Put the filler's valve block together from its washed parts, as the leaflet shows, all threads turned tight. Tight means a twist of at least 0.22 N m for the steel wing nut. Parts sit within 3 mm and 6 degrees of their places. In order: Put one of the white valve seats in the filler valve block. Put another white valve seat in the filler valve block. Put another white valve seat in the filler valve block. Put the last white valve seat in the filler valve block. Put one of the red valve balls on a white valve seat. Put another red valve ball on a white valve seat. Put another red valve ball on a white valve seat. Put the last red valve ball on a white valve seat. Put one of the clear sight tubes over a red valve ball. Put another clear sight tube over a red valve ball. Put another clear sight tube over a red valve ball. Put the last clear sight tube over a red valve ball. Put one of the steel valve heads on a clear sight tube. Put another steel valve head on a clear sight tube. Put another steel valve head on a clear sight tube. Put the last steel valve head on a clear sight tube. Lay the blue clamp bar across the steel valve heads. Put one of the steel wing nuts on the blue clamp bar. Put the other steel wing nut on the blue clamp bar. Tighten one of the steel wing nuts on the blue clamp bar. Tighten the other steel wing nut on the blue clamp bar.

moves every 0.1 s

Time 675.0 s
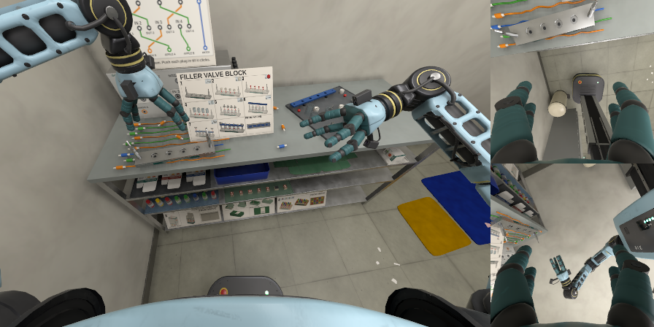C552 R543571323415545475507462408112t519434631i519566631m481566631r481434631e620569268 L445571341500600500600500500112t519566631i519434631m481434631r481566631e397529283 E500552

R503539488515491459500e501471510
R513534492514492462500e501473507
R519529496514494465500e501473505
R524524499513495468500e501475503
R526519501512496470500e501477502
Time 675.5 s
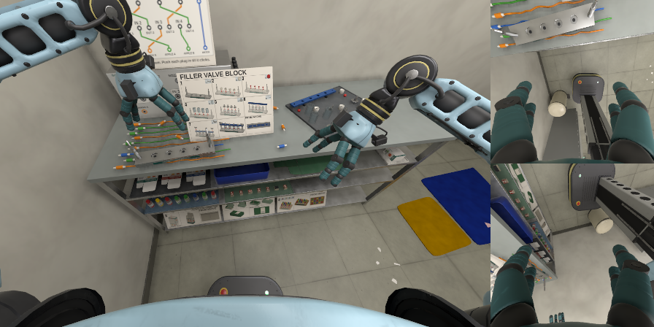C552 R551587321455587482501480402112t519434631i519566631m481566631r481434631e621556271 L445571341500600500600500500112t519566631i519434631m481434631r481566631e397529283 E500552

R527514501511497473500e500482502
R526510502510498476500e500484499 Le501499501
R525507502509498479500e500486499
R522504502508498482500e500488499
R519502502507499485500e500490499
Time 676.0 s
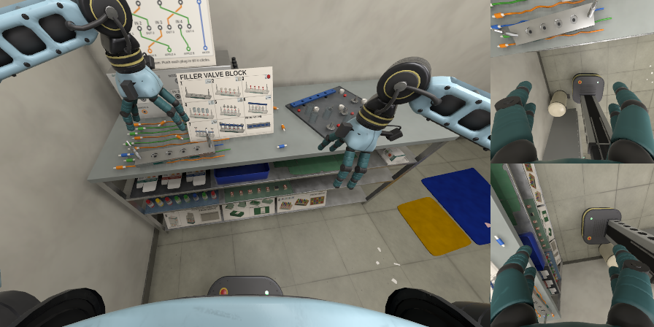C552 R563592323488599494500494400112t519434631i519566631m481566631r481434631e621549270 L445571341500600500600500500112t519566631i519434631m481434631r481566631e397529283 E500552

R516501501505499488500e499491500
R513501501504500491500e500494499
R509500500503500493500e500494499
R505499500e500497500
R502499499501500498500
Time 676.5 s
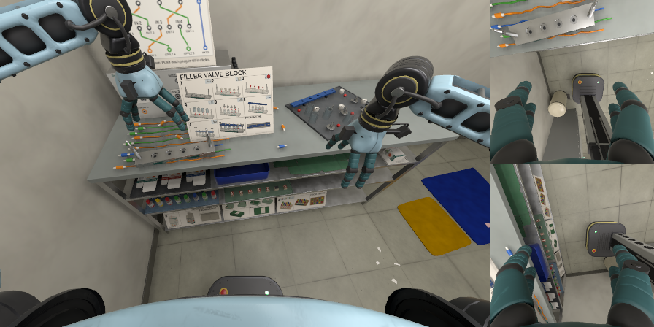C552 R569592323499600500500500400112t519434631i519566631m481566631r481434631e622546269 L445571341500600500600500500112t519566631i519434631m481434631r481566631e397529283 E500552

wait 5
R499499498
hold
hold
hold
Rt500512500i500488500m500488500r500512500 L496506493500488500500t500488500i500512500m500512500r500488500
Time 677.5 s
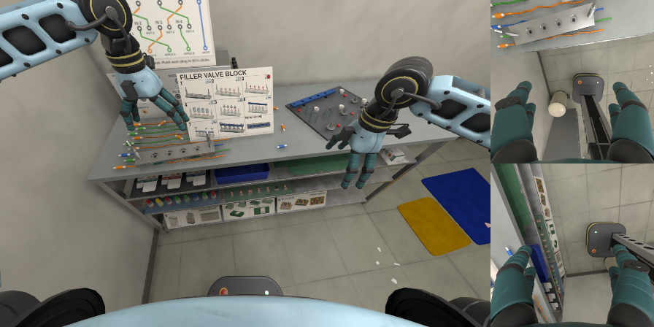C552 R569592323500600500500500400112t519434631i519566631m481566631r481434631e622546269 L445571341500600500600500501112t519566631i519434631m481434631r481566631e397529283 E500552

R500499498 L492513486500474500500
R500499498t500511500i500489500m500489500r500511500 L488521479500458500500t500489500i500511500m500511500r500489500
Rt500511499i500490499m500490499r500510499 L485525475500448500500t500489499i500510499m500510499r500490499
Rt500511500i500489500m500489500r500511500 L484528473500443500500t500489500i500511500m500511500r500489500
Rt500511500i500489500m500489500r500511500 L484528473500442500500t500489500i500511500m500511500r500489500
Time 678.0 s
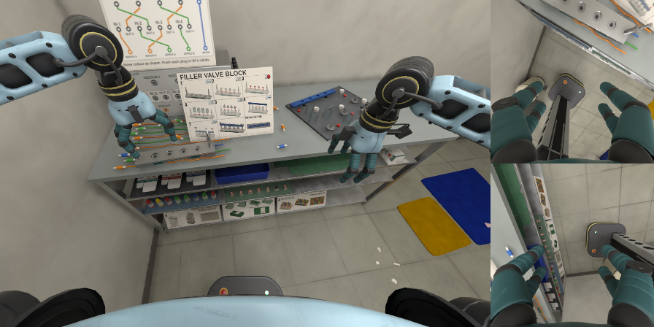C552 R569592323500600500500500400077t519454631i519548631m481548631r481452631e622546268 L439582332500600501575500567077t519546631i519452631m481452631r481548631e389533276 E500552

Rt500512500i500488500m500488500r500512500 L485527474500441500500t500488500i500512500m500512500r500488500e483510478
Rt500512500i500489500m500489500r500511500 L486524476499442500500t500488500i500511500m500511500r500489500
Rt500512500i500489500m500489500r500511500 L489519480499449500500t500488500i500511500m500511500r500489500
Rt500510500i500488500m500488500r500512500 L492514485499459500500t500489500i500512500m500512500r500488500
Rt500505500i500490500m500490500r500510500 L496508492500475500500t500495500i500510500m500510500r500489500
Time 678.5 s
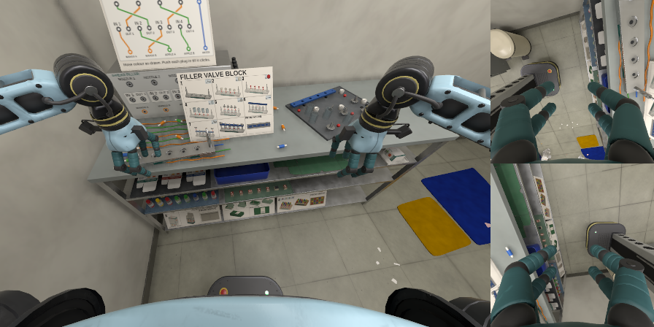C552 R569592323500600500500500400044t519471631i519531631m481531631r481469631e622546269 L434591323500600500505500600044t519528631i519468631m481468631r481532631e382538267 E500552

Rt500504500i500495500m500495500r500505500 Lt500496500i500505500m500505500r500495500
Ri500497499m500497499r500503499 Li500502499m500502499r500498499
Rt500507499i500492498m500492498r500508498 Lt500494498i500508498m500507498r500493498
Rt500501500i500498500m500498500r500502500 Lt500499500i500502500m500502500r500498500
Rt500499500 Lt500501500
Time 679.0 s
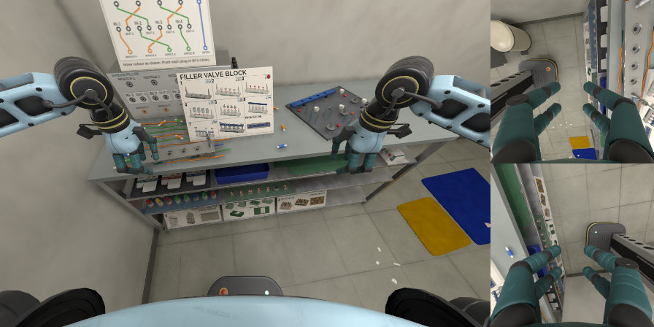C552 R569592323500600500500500400033t519475631i519525631m481525631r481475631e622546269 L434592323500600500500500600034t519525631i519475631m481474631r481525631e382539266 E500552

hold
L500499498
L500499497
hold
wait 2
R500500499 L500500499
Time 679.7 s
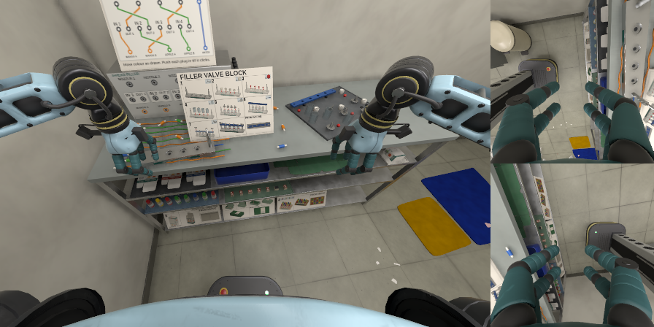C552 R569592323500600500500500400035t519474631i519526631m481526631r481474631e622546269 L434592322500600500500500600036t519526631i519474631m481474631r481526631e381539266 E500552

R500505499e500504501 L500505499e501504501
R500513499e500513501 L500513499e501512501
R500521499501499500500e500521501 L500521499e501520501
R500524499e500524501 L500525499e501524501
R500523499e499524501 L500523499e500524500
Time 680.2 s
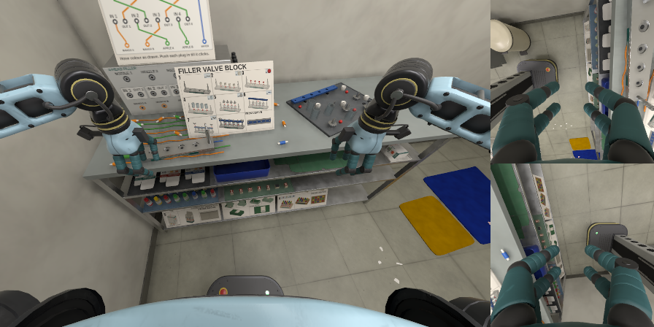C552 R569592323500600500501500400035t519474631i519526631m481526631r481474631e622545268 L434592322500600500500500600036t519526631i519474631m481474631r481526631e382537266 E500552

R500516499e499518501 L500516499e500518500
hold
hold
hold
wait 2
B501499500
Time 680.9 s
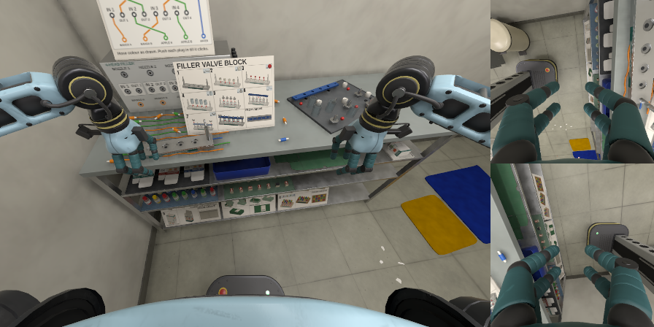C552 R569592323500600500501500400035t519474631i519526631m481526631r481474631e622546268 L434591322500600500500500600036t519526631i519474631m481474631r481526631e382538266 E500552

B502495501
B505490501
B508484502
B511479503
L502499500 B514473503
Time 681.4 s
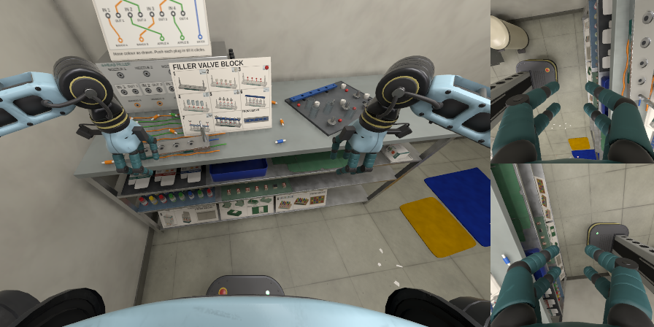C552 R569591323500600501501501400035t519474631i519526631m481526631r481474631e622546269 L434592323500600500500500600036t519526631i519474631m481474631r481526631e382538267 E500552

B517468503
L501499499 B520464505
B522459505
B524455506
B526451506
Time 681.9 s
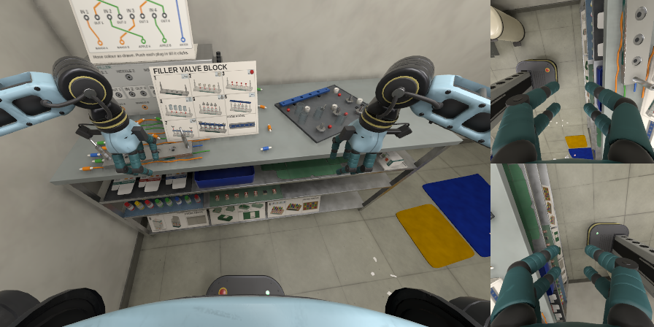C552 R569591323500600500501500400035t519474631i519526631m481526631r481474631e622546269 L434592323500600500500500600036t519526631i519474631m481474631r481526631e382538266 E500552

B528448506
B529445507
B531442507
B532439507
B533438508
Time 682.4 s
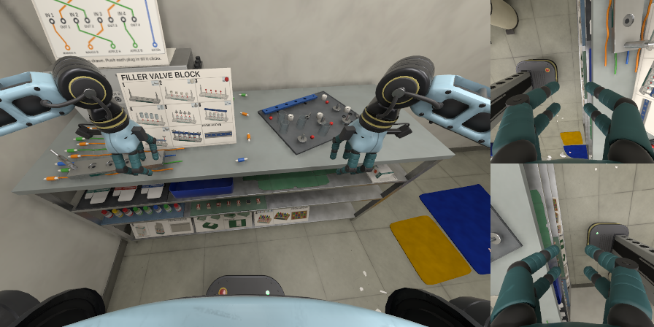C552 R569591323500600501501501400035t519474631i519526631m481526631r481474631e625546271 L434591323500600500500500600036t519526631i519474631m481474631r481526631e385538268 E500552

B534437508
B534437508
B534436508
B534436508
B534437508
